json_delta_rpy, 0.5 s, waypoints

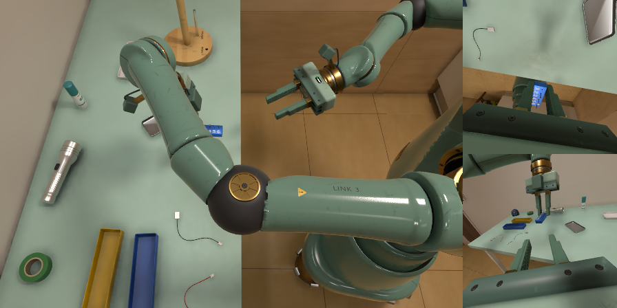R 440 168 158, 44 88 -20, 90 -45 1, 36. L 543 325 147, -24 -17 -96, 61 -79 -1, 23. Camera 232 554 748, 31 -34 -89, -75 -66 -1

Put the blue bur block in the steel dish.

{"right": {"position": {"x": -7.3, "y": -14.2, "z": 3.5}, "rotation": {"roll": 0.0, "pitch": -0.1, "yaw": 0.1}}, "left": {"position": {"x": 37.3, "y": -5.3, "z": -20.7}, "rotation": {"roll": 1.2, "pitch": 1.1, "yaw": -38.2}, "grip": 0.00}}
